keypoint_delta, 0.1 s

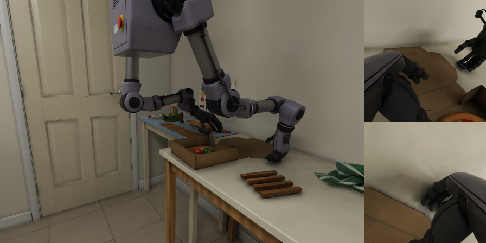R 417 322 885, -29 57 77, 20 82 -53, 60, tips 15 9 124, 24 84 125, 5 84 126, -14 85 122, -36 85 110. L 164 267 1025, 23 70 -67, -94 0 -33, 82, tips 15 -1 125, 25 -95 127, 5 -99 125, -15 -100 122, -39 -97 106. Base. Camera 370, 0 22 98, 100 -2 0

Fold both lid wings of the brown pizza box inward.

R500500500501504498499496503t500500500i500500500m500501500r500500500l500500500 L500516500515500505485500495t500489500i500505499m500511500r501511500l501506503 B500500500
